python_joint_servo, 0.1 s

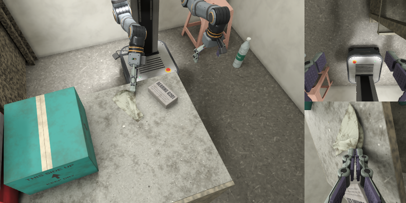R joints 14 -3 101 -23 -69 -66, 637 -275 811, 69 -32 -64, -58 27 -76, 1. L joints 45 -16 70 -13 -115 6, 597 96 828, 0 0 -100, 0 -100 0, 106. Torso joints 606. Camera 1212 -388 1590, -52 18 -84, 32 95 1
right.servo_j([0.248, -0.058, 1.766, -0.406, -1.206, -1.160])
right.gripper.move(0.001)
left.servo_j([0.780, -0.280, 1.224, -0.221, -2.014, 0.104])
left.gripper.move(0.106)
torso.move(0.606)

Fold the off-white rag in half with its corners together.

right.servo_j([0.240, -0.050, 1.778, -0.390, -1.202, -1.125])
right.gripper.move(0.000)
